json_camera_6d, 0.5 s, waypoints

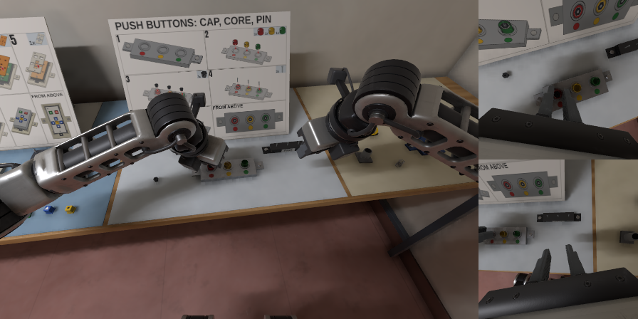R 150 -20 470, -14 29 95, 94 -26 22, 30. L -69 5 531, 15 32 94, 92 29 -25, 17. Base. Head 0 50. Camera 445, 0 -64 -77
{"right": {"position": [0.150, -0.020, 0.470], "rotation": [-0.307, -0.922, 0.237, 0.942, -0.258, 0.215], "gripper": 0.030}, "left": {"position": [-0.069, 0.005, 0.531], "rotation": [0.352, -0.902, 0.249, 0.924, 0.293, -0.247], "gripper": 0.017}, "base": [0.000, 0.000, 0.000], "head": [0.000, 0.872]}

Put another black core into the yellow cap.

{"right": {"position": [0.150, -0.020, 0.470], "rotation": [-0.309, -0.921, 0.237, 0.941, -0.259, 0.217], "gripper": 0.030}, "left": {"position": [-0.083, -0.011, 0.507], "rotation": [0.346, -0.905, 0.250, 0.927, 0.287, -0.242], "gripper": 0.021}, "base": [0.000, 0.000, 0.000], "head": [0.000, 0.872]}
